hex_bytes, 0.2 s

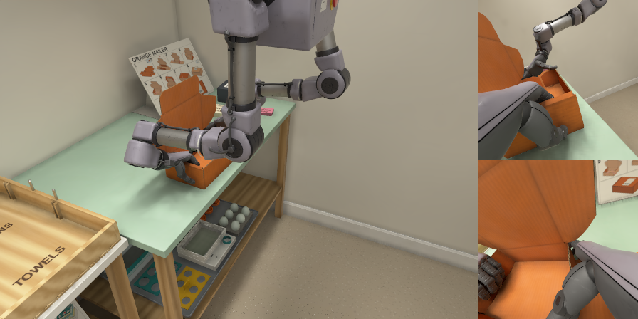R -86 637 1133, -23 60 -76, -83 28 48, 96, tips 15 -38 106, 29 132 105, 5 133 105, -19 133 102, -45 126 81. L -155 660 929, 40 91 4, -41 22 -88, 12, tips 16 -34 123, 22 -60 123, 5 -61 124, -12 -62 121, -32 -65 109. Base. Camera 1430, 0 53 84, 100 1 0

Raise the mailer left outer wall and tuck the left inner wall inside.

8008008008008008000008008008008008008008008008008008008008008008007F280B8338487F8801FFF8048118168007F680C80080080080080D7FD800800800800800800
